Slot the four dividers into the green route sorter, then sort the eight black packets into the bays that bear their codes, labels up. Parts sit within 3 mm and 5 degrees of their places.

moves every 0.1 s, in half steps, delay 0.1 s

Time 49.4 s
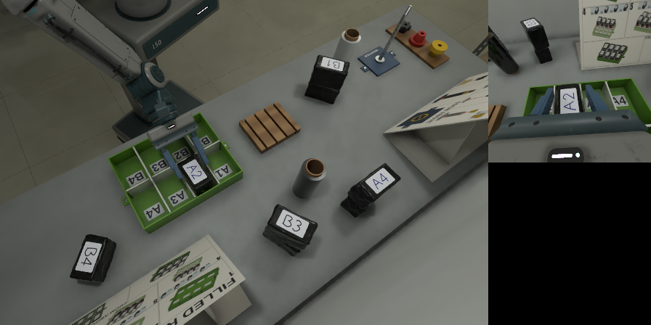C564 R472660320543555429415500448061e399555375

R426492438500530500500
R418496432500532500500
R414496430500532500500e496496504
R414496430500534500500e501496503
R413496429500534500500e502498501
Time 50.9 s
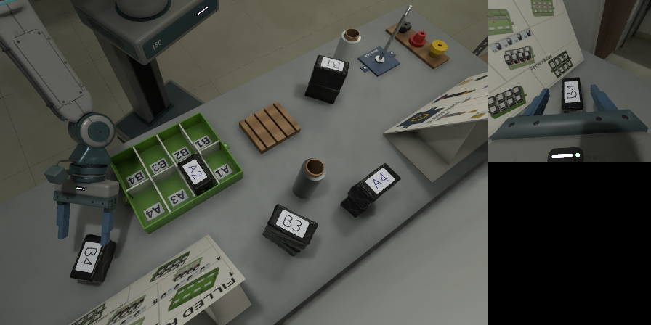C564 R420657279488555417401500514080e400556374

hold
R496512485
R494524472
R493536465
R494538468499500502500
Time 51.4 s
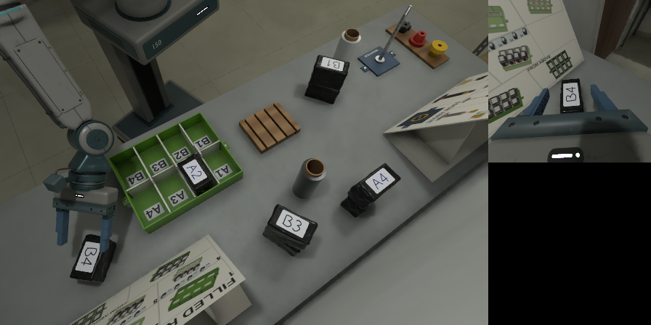C564 R419661274488555418401501515080e400561371

R496538476
R500534487
R499530493
R499524497
R498516499
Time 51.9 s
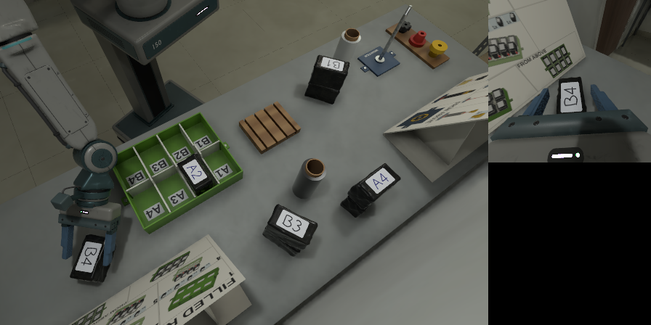C564 R418670270488555417401500515080e400570367

R500506500
hold
R500498500500500500461
hold
hold
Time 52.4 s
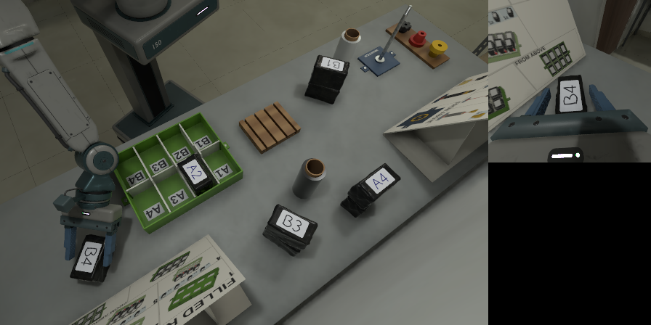C564 R418670270488555417401500515053e400570367

hold
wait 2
R501482503
R502464505
R505448521500492500500
R510444538500484500500
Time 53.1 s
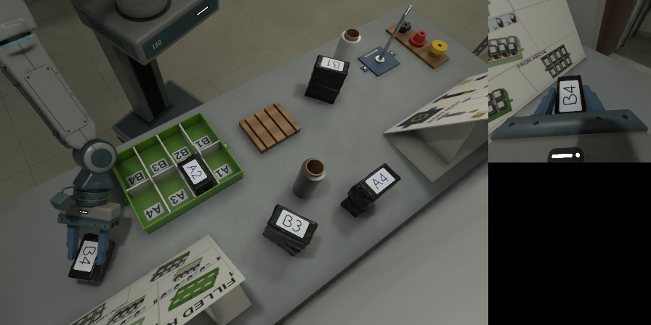C564 R418667270488555417401500515053e400567368

R513440563500476500500
R519440583501468498500
R523444597501464498500
R524450599501462498500
R525462602500460500500
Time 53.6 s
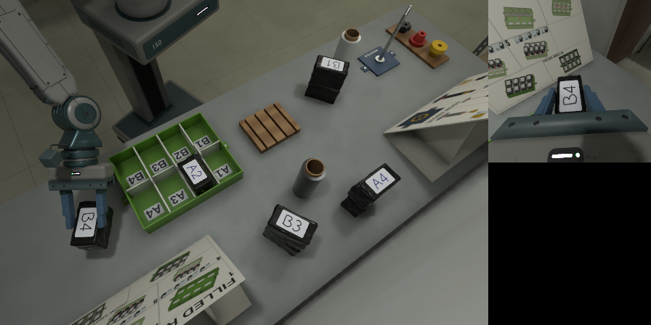C564 R422652288506555417400500492053e389551382

R524470604500460500500
R526482605499460497500e430490572
R527492603499460497500e425504570
R525504598501462498500
R519514586501466498500
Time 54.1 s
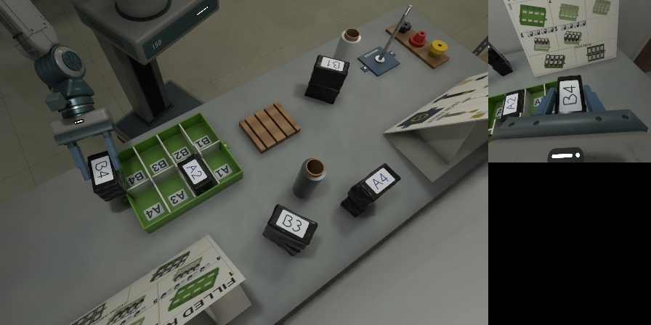C564 R429646315534555424409499459053e372546401

R512528555501478498500
R506534523
R504526504500498500500
hold
R499500502
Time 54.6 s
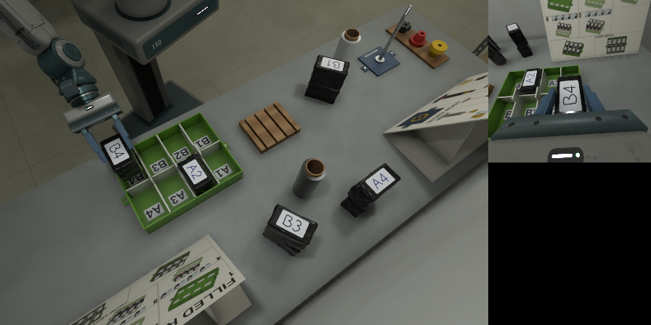C564 R431652327546555431417500445053e361553406

hold
R500502500
R499516502
R497532501498500499500
R497546501
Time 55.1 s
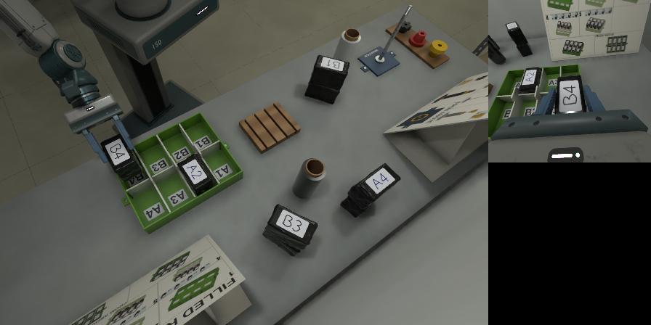C564 R431653327546555431417500445053e361554406

R499552502
R501550503e498538472
R500544500e499532475
R500532500e497526483
R499522502e498520490
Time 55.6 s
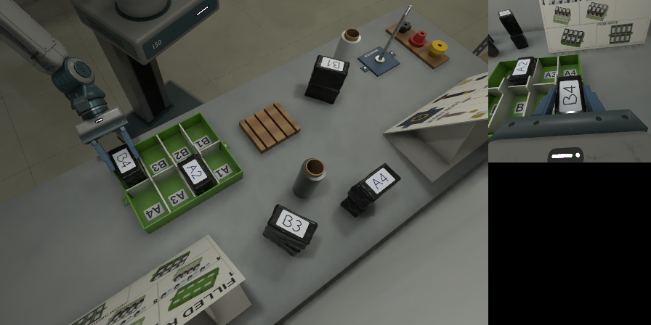C564 R431666327546554430417500445053e358567399

R499514502e498512495
R502508501e499508497
R500504500e498504499
Re500502500
hold
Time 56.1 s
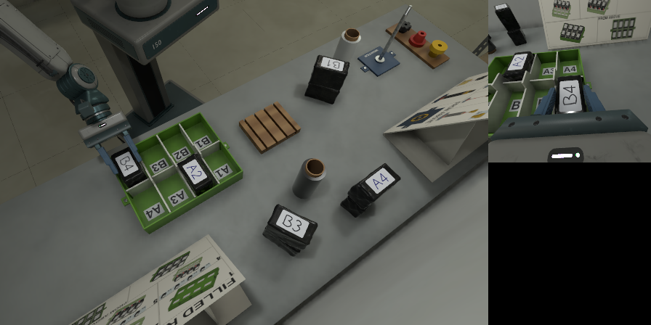C564 R431669327546555430417500445053e358569398

hold
R500502500
R500506500
R500510500
R500500500
hold
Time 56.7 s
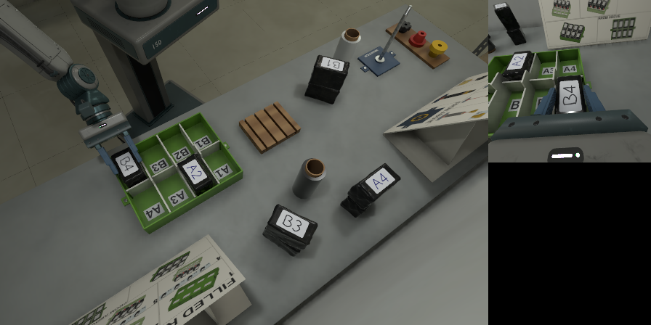C564 R431669327546555430417499445053e358569398

hold
hold
hold
hold
R500500500500500500510
R500500500500500500508
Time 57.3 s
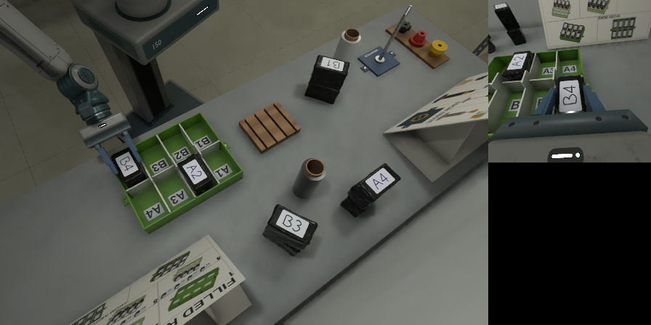C564 R431669327546555430417500445053e358569398

hold
hold
R500498500
R500492500
R500484500
R502476501
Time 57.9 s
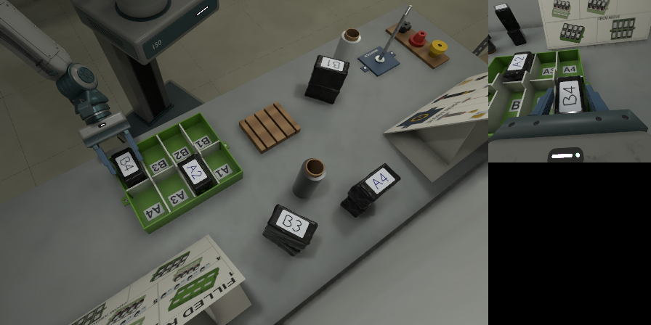C564 R431668327546555430417500445061e358567399

R503468499
R508458497
R520454492500498500500
R546460480500492500500
R571470471502488501519
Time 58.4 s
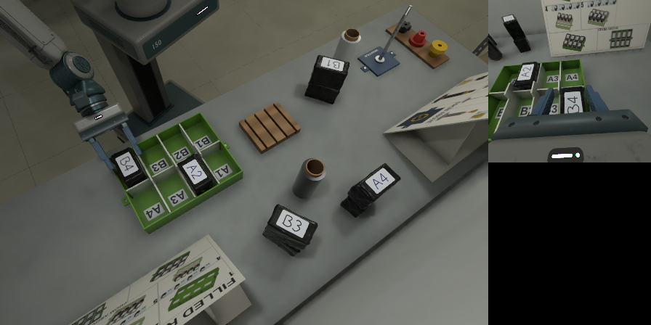C564 R434659326547555431417499444061e361560401

R588476464502486501500
R595478463501486503500e568482445
R598480462499486502500e573484445
R599480463500486500500e570490450
R599480463502484501500
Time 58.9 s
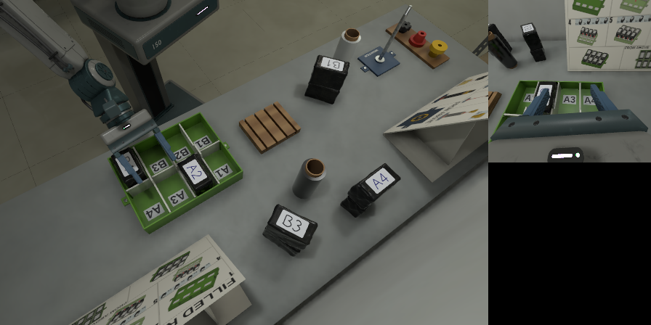C564 R457653317554556437425499434080e375555389

R598478462502484501500
R599480460502486501500
R598480462500486500500
R598480462499484502500
R598480462499484502500
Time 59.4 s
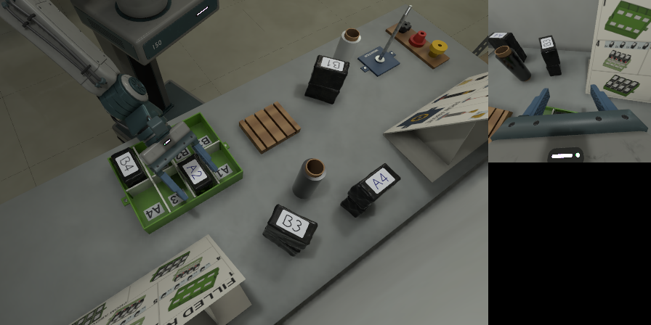C564 R485647306563557447436499423080e395556376

R599480463502486501500
R598480462502486501500
R598478462500486500500
R595480463500486500500
R591480465502486501500
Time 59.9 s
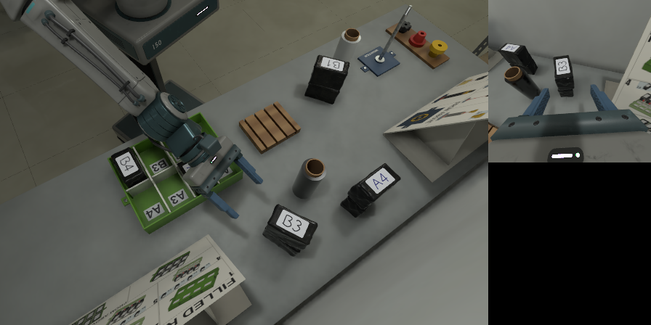C564 R511642296569558456447500415080e412562367

R581482469502488501500
R561486477500490500500
R540492487
R519496494
hold
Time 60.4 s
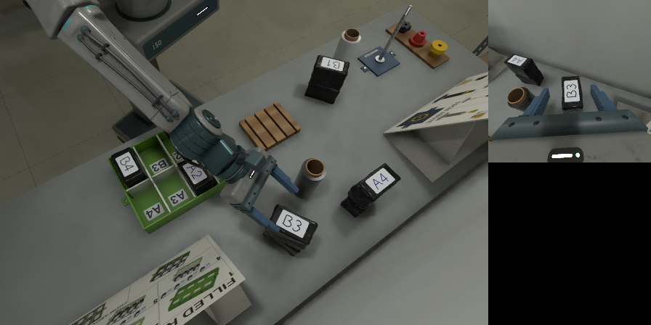C564 R525639290571559462453500412080e423566364

hold
R510512494500498500500
R521526486e516534486
R529538483e522544482
R524540483
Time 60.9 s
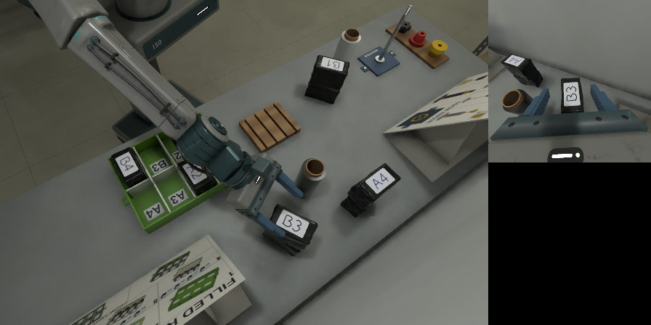C564 R528642288572559463454500411080e425570362

R519538489497500501500
R511536492
R506530496
R503524499
R502514501
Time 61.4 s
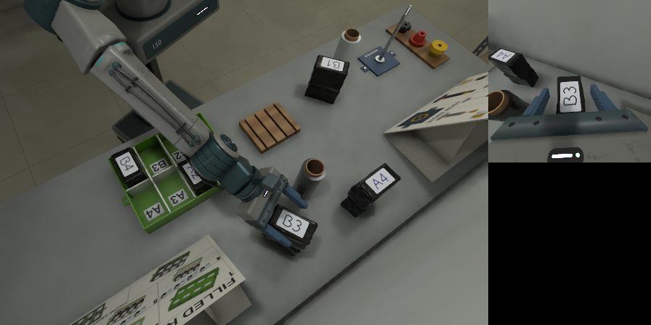C564 R532652286572559462454499411080e430579359

hold
R500500500
R498500499500500500461
hold
hold
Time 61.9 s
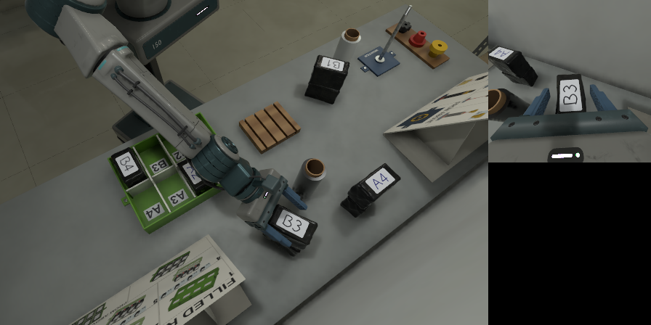C564 R532653286572559462454499411062e430580359

hold
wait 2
R499480502
R494464504
R472462515500504500500
R447474529501510498500
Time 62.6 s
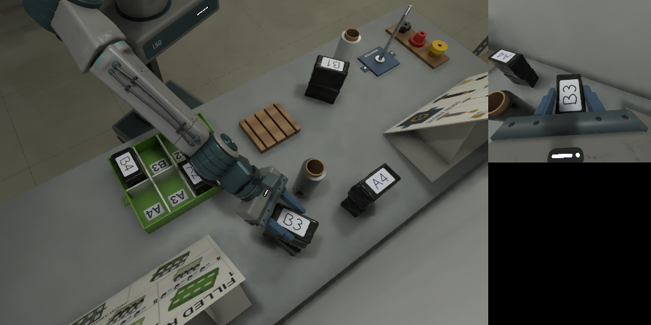C564 R531648287571559462453499412053e428574361

R422484544501514498500
R409492553500514500500
R402498556500514500500
R402500556502516501500e444442539
R402500556502516501500e450444542
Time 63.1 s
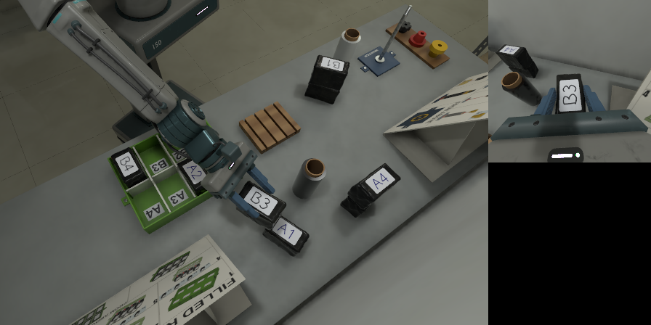C564 R509646299567558453443500418053e412558369

R404500557500516500500e452450543
R402500556500516500500
R401500555500516500500
R403500554500516500500
R405500555500516500500
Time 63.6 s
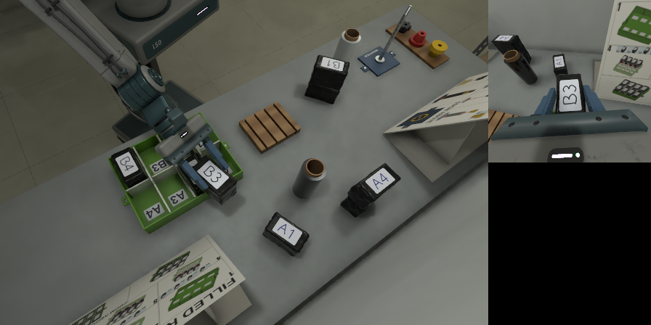C564 R484646314559558444431500428053e398547381

R404500557500514500500
R402500556500514500500e448472554
R402500556500516500500e452474556
R405500555502516501500e451478558
R410504553502514501500e451486554
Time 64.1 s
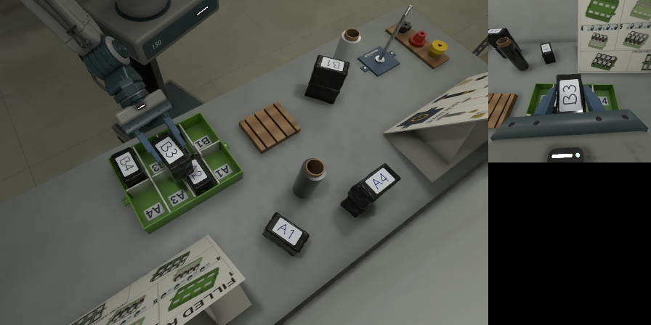C564 R461646327551558437422499437053e387541392

R422510548500512500500e455496545
R453524530500508500500e469514513
R484534514e482526487
R499526502e496520482
hold
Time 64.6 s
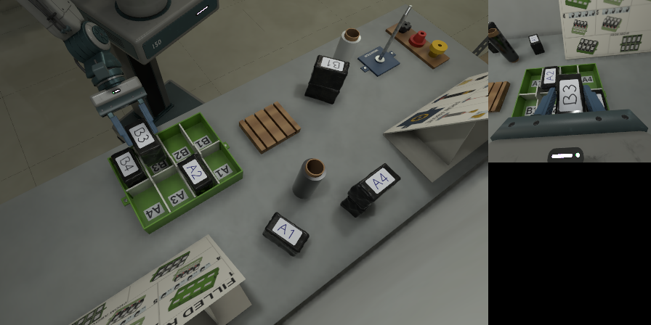C564 R445650337545559433417500444053e377542399

hold
hold
R502516501
R504532502498500499500
R504546502
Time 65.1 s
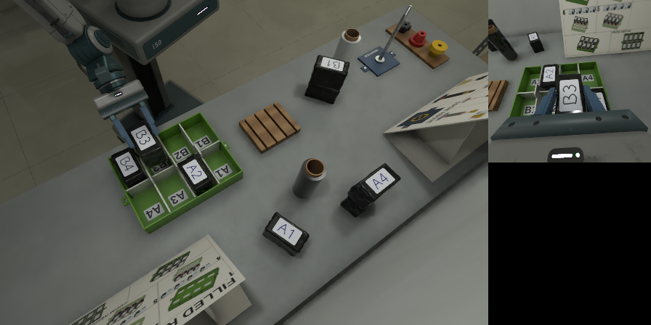C564 R445652337545559433417499444053e377544398

R502552501
R499550502
R499544502
R501532503
R500522500
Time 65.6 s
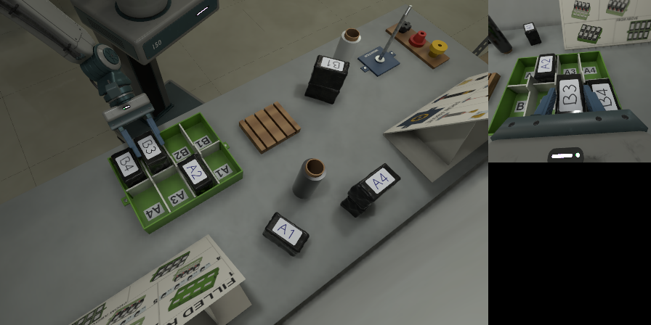C564 R446666337545558432417500444053e374558388

R500514500
R500508500
R500504500
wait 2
R500500500500500500500
hold
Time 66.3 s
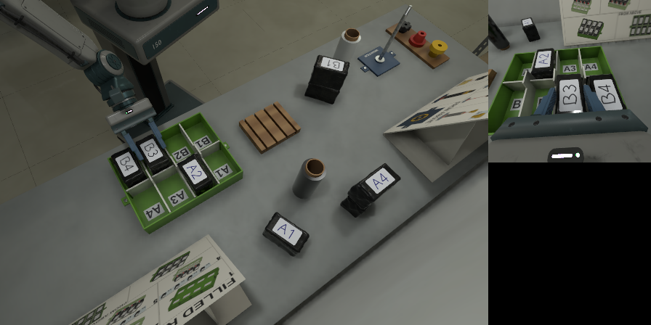C564 R446668337545558432417499444053e373560387

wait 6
R500500500500500500510
R500500500500500500506
hold
hold
R500498500
R500494500
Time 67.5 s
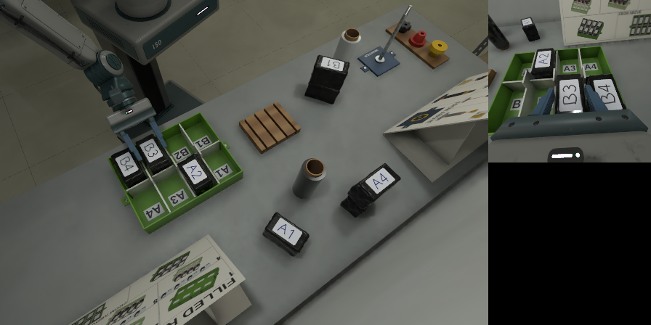C564 R445668337545558432417499444059e373560387

R502488501
R502480501
R501472498
R504460496
R516456490501498498500
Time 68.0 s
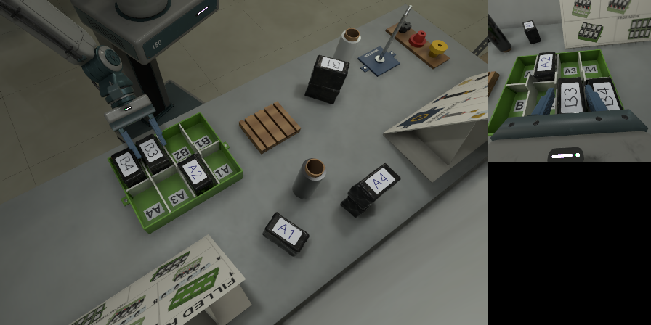C564 R446664337545558432417499444059e374556389

R543466477499494497500
R566482462498492499521
R583494450498490499500
R591500447498488499500e562512448
R593500448499488497500
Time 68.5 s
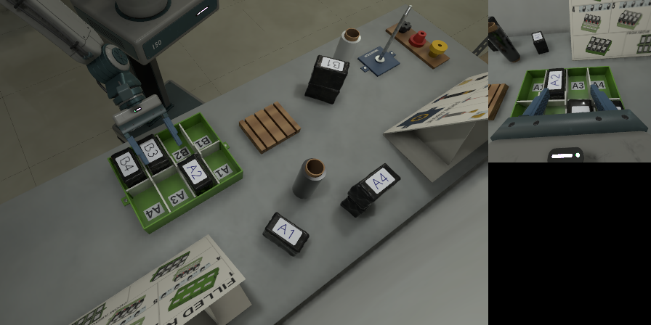C564 R461657328550557435421500439080e386552383

R593500448500488500500
R591500447500488500500
R591500447498488499500
R591500447499488497500
R593500448498488499500e560526465
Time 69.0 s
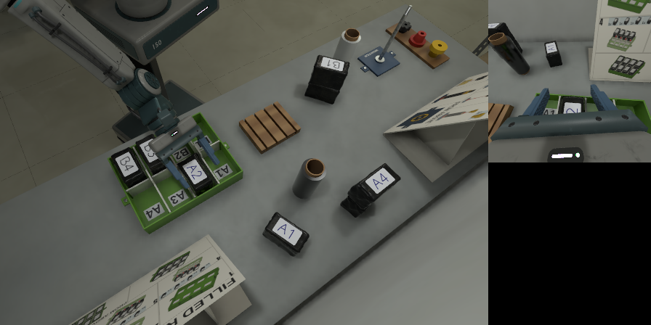C564 R482657316557557440427500431080e398557374

R593500448498488499500e564526467
R593500448498488499500e561532468
R591500447498488499500e557536471
R590500449499488497500e558540473
R587500452499488497500e555542476
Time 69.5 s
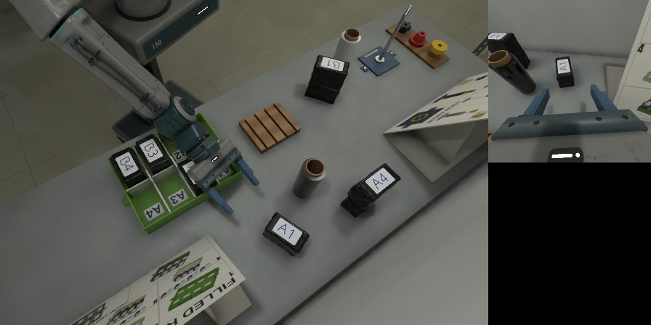C564 R507657302564555446435500424080e414565365

R578498456498490499500e550540480
R557498466498492499500e539534486
R538498479e525524490
R517498488500498500500e512512495
Re505504498
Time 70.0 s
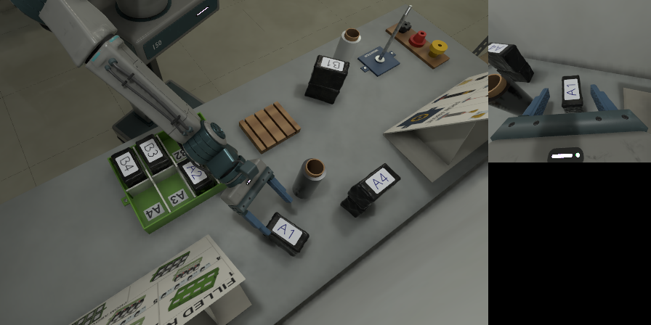C564 R524657292568554451442501419080e426574361

R500500500
hold
R501502498
R510512489
R522524479498500499500
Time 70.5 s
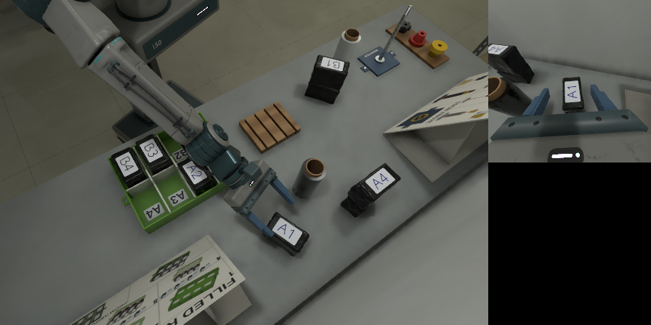C564 R525657291569554452442501418080e426575361

R530534477
R526538480
R518536487
R511534492
R506528496
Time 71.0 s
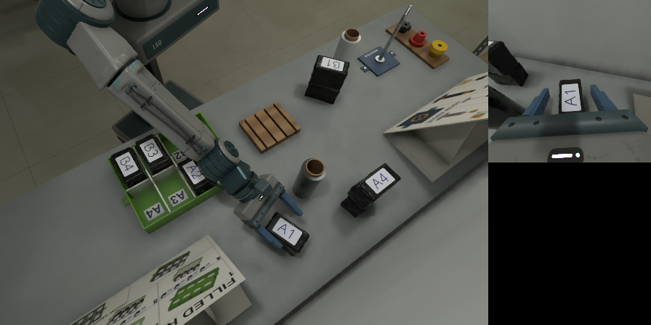C564 R531666286569554451442500418080e432587358

R501524498
R500514500
hold
hold
R500500500499500502461
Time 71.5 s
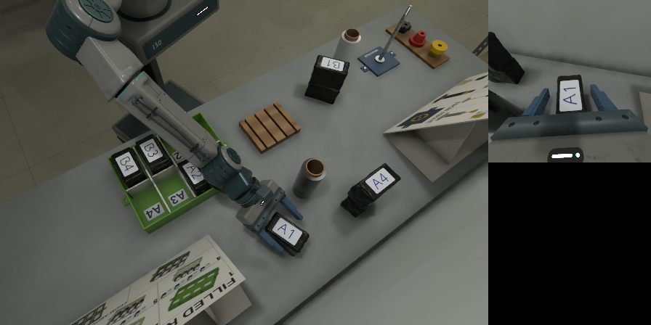C564 R532670286569554451442500418080e433590357

hold
R502500501500500500500
hold
R500498500
hold
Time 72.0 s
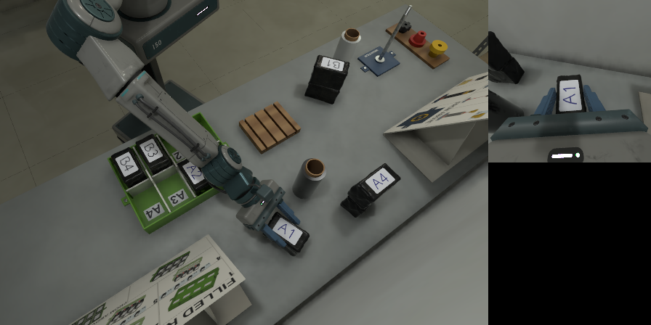C564 R532670286569554451442500418053e433590357

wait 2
R500496500
R499482502
R495464506
R481456520500504500500
R465458538500510500500
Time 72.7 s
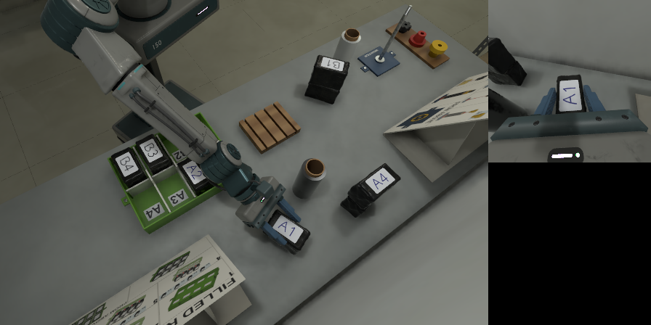C564 R531665287568554451442500419053e433586358

R446462558500514500500e480408526
R434466574500516500500
R428470580500518500500
R426472579500518500500
R428472580500518500500
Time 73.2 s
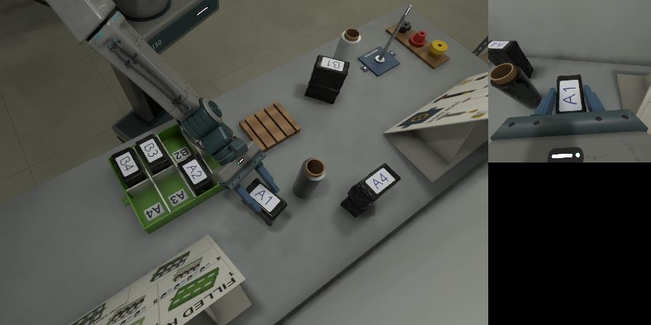C564 R516657304561553442431500427053e427564365

R427470582500518500500e481428542
R427470582500518500500
R430470581502518501500
R432476578502518501500
R438484570500516500500
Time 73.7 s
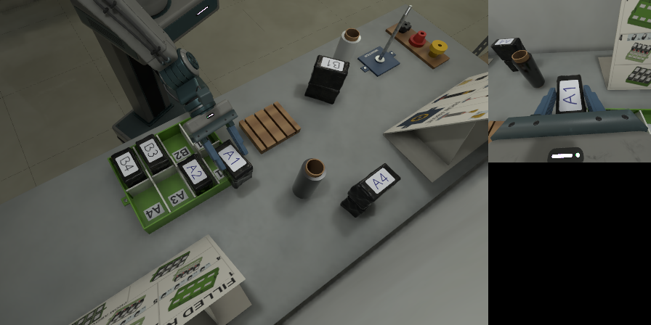C564 R497649325551554433421500439053e420546375

R461508546500510500500
R483526521500504500500
R498526504
hold
hold
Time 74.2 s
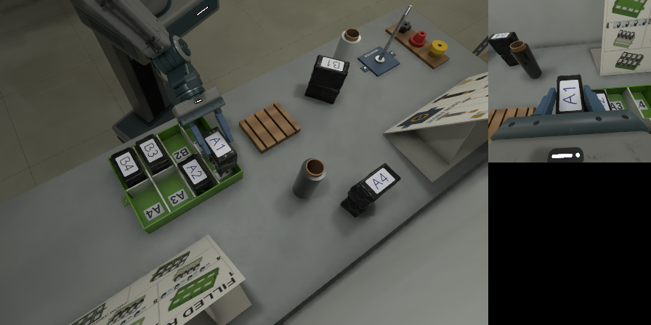C564 R490652333547554430417500444053e418545377

hold
R500516500
R501532503501500498500
R501548503
R502554501e508552466
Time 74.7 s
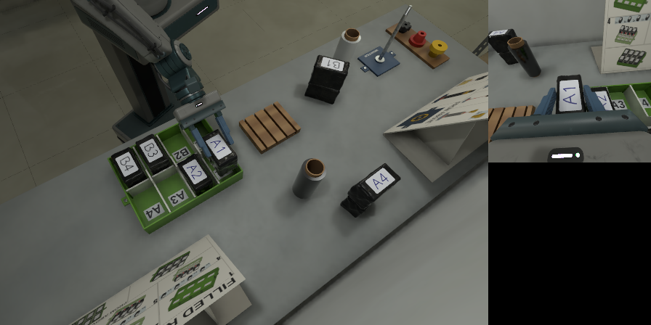C564 R490656333547554430417501444053e418548375

R502552501
R502544501
R497534501
R499522502
R500514500
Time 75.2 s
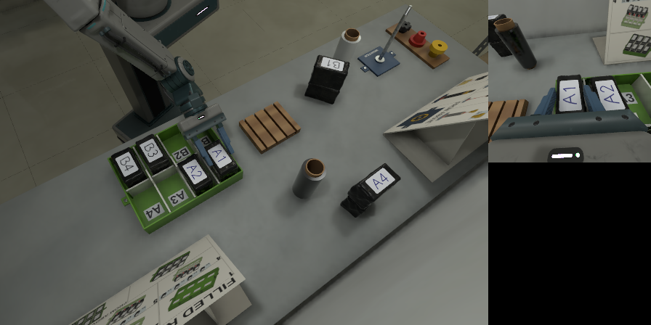C564 R490668333547554430417501444053e419560367

R500508500
R500504500
hold
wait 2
R500502500
R500506500
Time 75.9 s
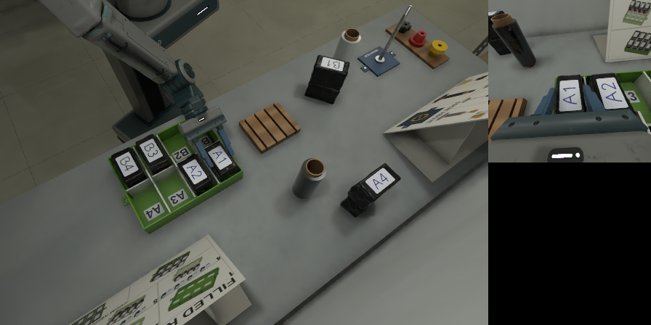C564 R491669333547554430417501444053e419562366

R500500500
hold
hold
hold
hold
hold
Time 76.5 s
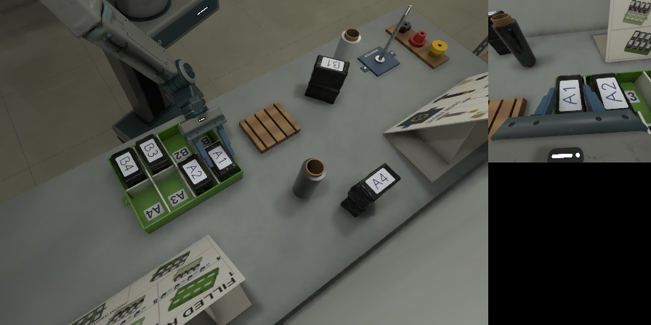C564 R491669333547554430417501444053e419562366

R500500500500500500510
R499500502500500500504
hold
R500494500
R501486498
R500478500
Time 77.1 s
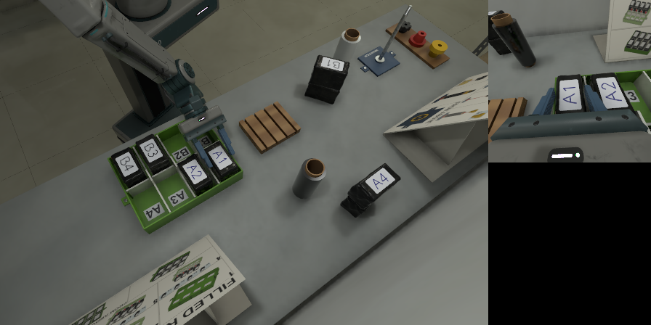C564 R491669333547554430417501444057e419562366

R500472500
R504462500
R511448496
R530440495
R554436491500500500540
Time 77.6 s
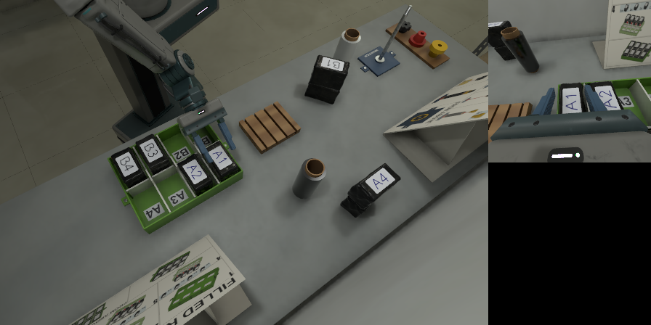C564 R492660333547554430417501444057e419554371

R576436487500500500540
R588436486500498500535
R593438484
R596442483
R600448483497500501500
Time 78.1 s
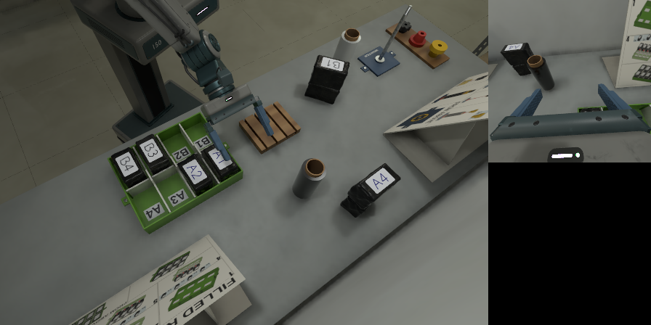C564 R513643329548554431417501444110e435540380

R603456482
R607466482
R610474482500498500500
R610484482
R610494482
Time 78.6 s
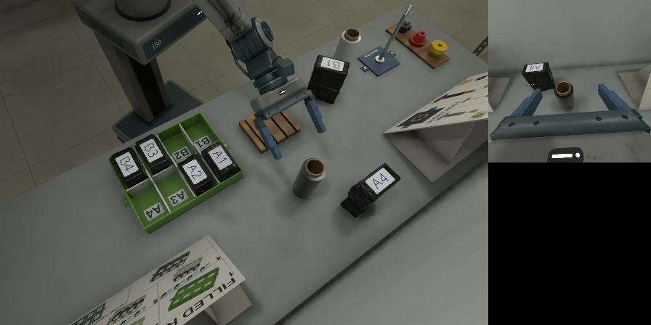C564 R541633325548553431418500443110e454541384

R612506482498498499500
R609516483
R605524483
R598530484
R581528487
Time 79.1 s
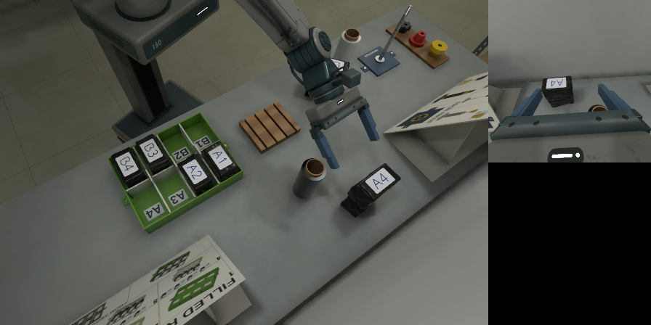C564 R569636320549553431418500442110e475555383

R556522490
R530510493498498499500
R511504496
hold
R498500499500500500500
